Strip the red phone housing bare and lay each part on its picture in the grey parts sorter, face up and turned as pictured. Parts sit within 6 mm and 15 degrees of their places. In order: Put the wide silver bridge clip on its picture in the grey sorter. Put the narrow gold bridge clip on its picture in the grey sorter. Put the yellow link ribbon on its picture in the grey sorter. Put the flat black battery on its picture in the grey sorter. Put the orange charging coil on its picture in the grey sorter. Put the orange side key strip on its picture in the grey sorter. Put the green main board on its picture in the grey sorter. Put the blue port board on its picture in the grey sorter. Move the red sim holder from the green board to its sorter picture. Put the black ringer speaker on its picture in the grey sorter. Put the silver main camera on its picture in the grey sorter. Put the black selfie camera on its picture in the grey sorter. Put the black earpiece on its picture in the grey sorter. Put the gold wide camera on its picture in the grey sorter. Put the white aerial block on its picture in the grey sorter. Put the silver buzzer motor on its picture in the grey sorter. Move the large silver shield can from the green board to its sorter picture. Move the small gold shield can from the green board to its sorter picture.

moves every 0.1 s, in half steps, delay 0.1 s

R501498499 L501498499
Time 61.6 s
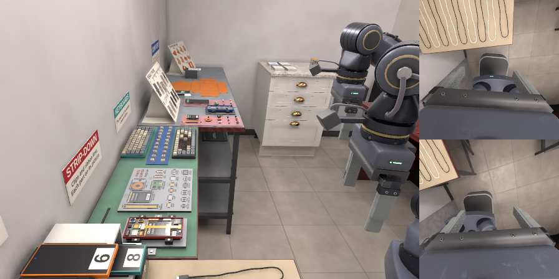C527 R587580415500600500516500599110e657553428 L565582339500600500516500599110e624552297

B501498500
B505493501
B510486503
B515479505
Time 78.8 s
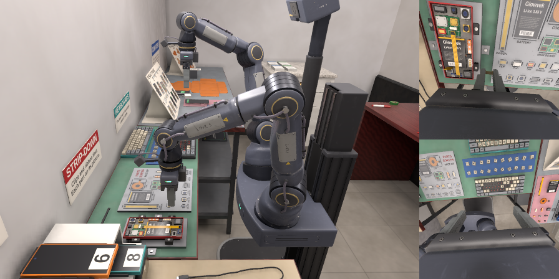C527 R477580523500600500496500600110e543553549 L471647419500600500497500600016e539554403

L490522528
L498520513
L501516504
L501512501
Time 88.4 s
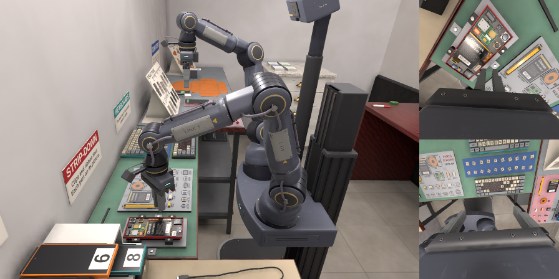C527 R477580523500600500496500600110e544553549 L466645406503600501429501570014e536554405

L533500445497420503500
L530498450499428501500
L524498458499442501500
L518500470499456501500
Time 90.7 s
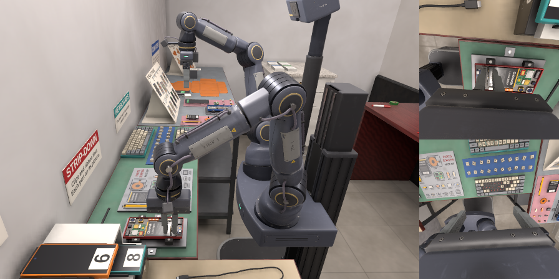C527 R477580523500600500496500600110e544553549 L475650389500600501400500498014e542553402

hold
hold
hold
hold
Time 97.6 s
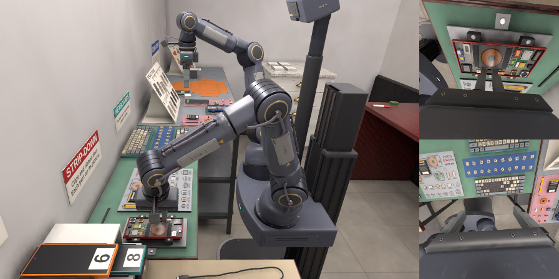C527 R477580523500600500496500600110e544553549 L466651402499595531400500497013e533557400

hold
hold
L501500501500500500497
hold
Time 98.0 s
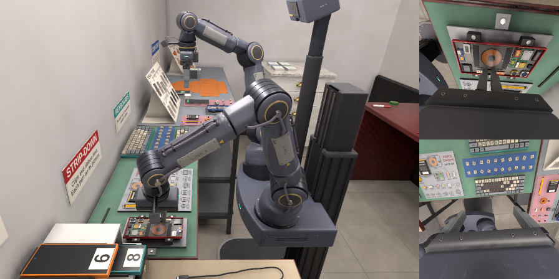C527 R477580523500600500496500600110e544553549 L466651402499595531400500497007e533557400

hold
L501492501
L501486501
L498476507
L492474515
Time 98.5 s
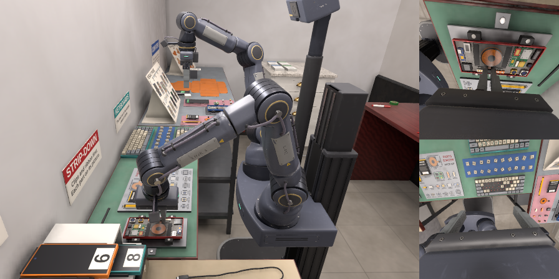C527 R477580523500600500496500600110e544553549 L466650402499595531400500498007e534557400

L483478535
L475486556
L465494577
L456498593
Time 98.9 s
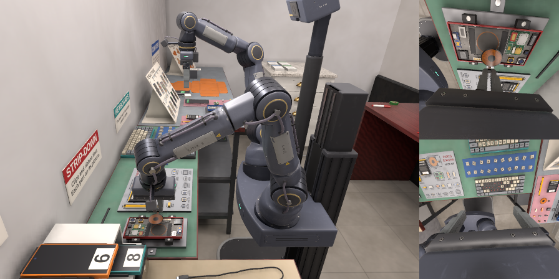C527 R477580523500600500496500600110e544553549 L463646409499595531400500497007e533556402

L449498604
L448498608
L446498613
L448498611
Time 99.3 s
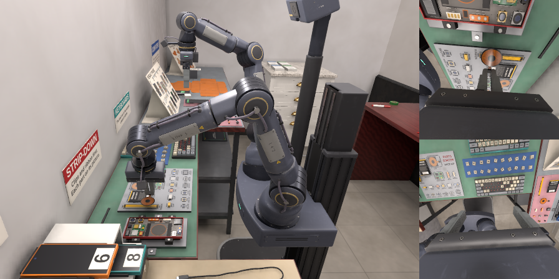C527 R477580523500600500496500600110e544553549 L452646429500595531400500498007e525558410

L451500603
L457502589
L466512570
L476518550
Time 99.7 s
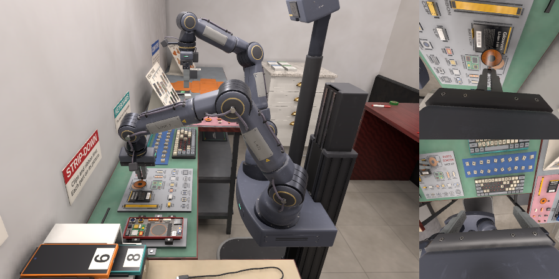C527 R477580523500600500496500600110e544553549 L441646453500595530400500498007e513565423

L488522531
L494520517
L498516504
L500512500
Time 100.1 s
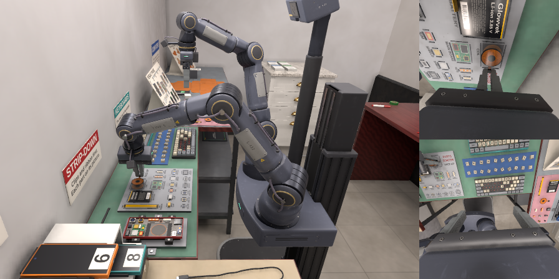C527 R477580523500600500496500600110e544553549 L438650459499595531400500498007e510567426

hold
hold
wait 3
L502498496
hold
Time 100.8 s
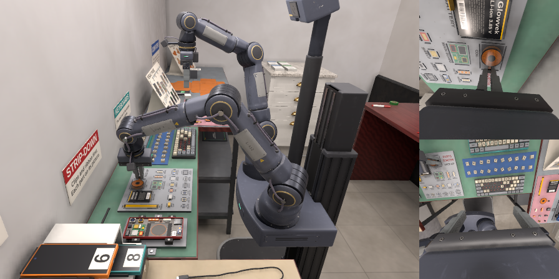C527 R477580523500600500496500600110e544553549 L438652459499595531400500497007e510567426

hold
hold
L503506500
L503510500
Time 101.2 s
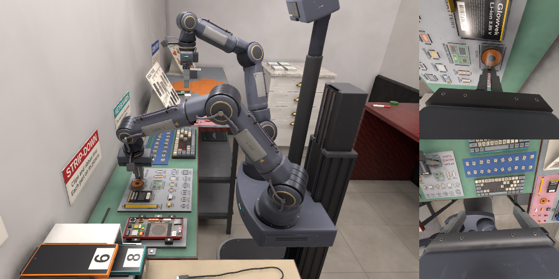C527 R477580523500600500496500600110e544553549 L438653459499595531400500497007e510567425

L503510500
L501506499500500500506
L501504499
hold
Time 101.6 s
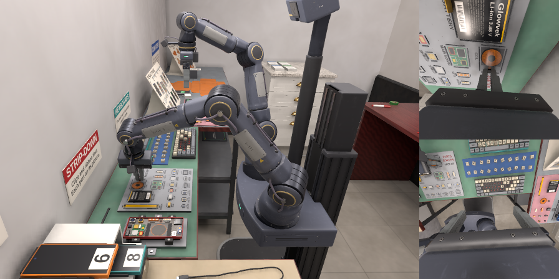C527 R477580523500600500496500600110e544553549 L438654459499595531400500497007e509568426

hold
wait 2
L503492500
L501484499
L505476493
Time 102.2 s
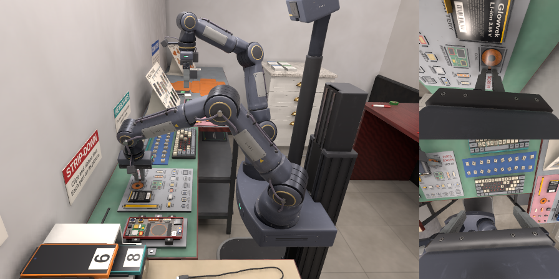C527 R477580523500600500496500600110e544553549 L438654459499595531400500497013e509568426

L509472483497500500521
L515470464494500500500
L523474443492500500500
L533482421489500500500
